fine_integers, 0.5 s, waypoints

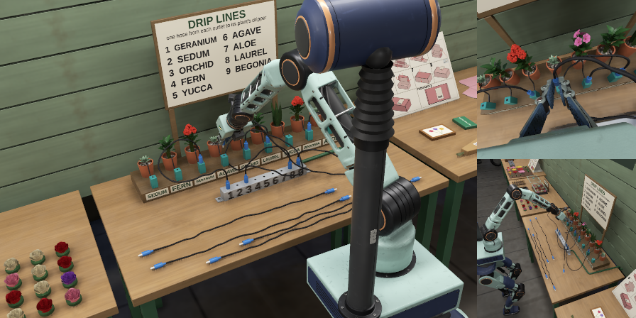R 749 131 156, 70 2 -71, 6 -100 2, 12. Base. Camera -688 583 984, 81 -28 -52, -37 -93 -8
74893,13148,15620,-29020,-934,-11942,1244,0,0,0

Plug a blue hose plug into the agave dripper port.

75264,13000,13220,-29021,-881,-11987,0,-2,2,-1
